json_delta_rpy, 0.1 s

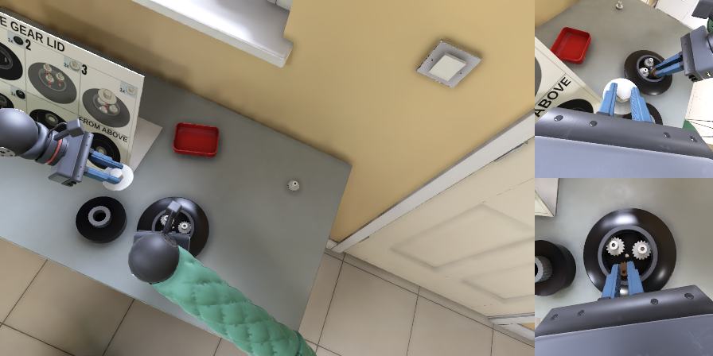R 613 78 43, 36 24 -90, 55 -83 0, 13. L 636 245 129, 42 -63 -66, -83 -56 0, 24. Camera 471 -118 905, 44 10 -89, 57 -80 18

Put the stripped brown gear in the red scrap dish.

{"right": {"position": {"x": 0.7, "y": 1.2, "z": 9.1}, "grip": 0.00}, "left": {"grip": 0.00}}
